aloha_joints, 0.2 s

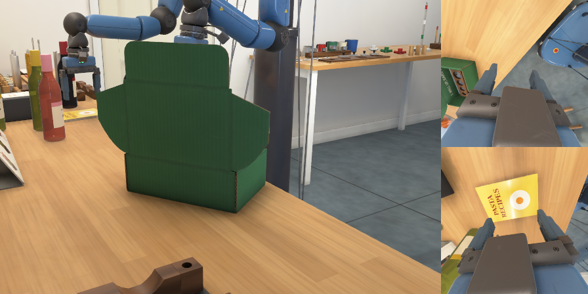R joints -6 20 76 0 -96 92, 553 -163 77, 0 0 -100, -100 -8 0, 94. L joints 10 -10 126 0 -107 -73, 389 270 160, 16 3 -99, -88 -45 -15, 72. Torso joints 771. Base. Camera 944 1340 371, -50 -81 -30, -85 53 0
[0.177, -0.167, 2.202, 0.004, -1.872, -1.277, 0.77, -0.110, 0.342, 1.328, 0.000, -1.670, 1.602, 1.00, 0.771, 0.000, 0.000, 0.000]

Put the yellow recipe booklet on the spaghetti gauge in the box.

[0.176, -0.167, 2.202, 0.003, -1.872, -1.276, 0.77, -0.083, 0.364, 1.227, 0.000, -1.592, 1.566, 1.00, 0.771, 0.000, 0.000, 0.000]
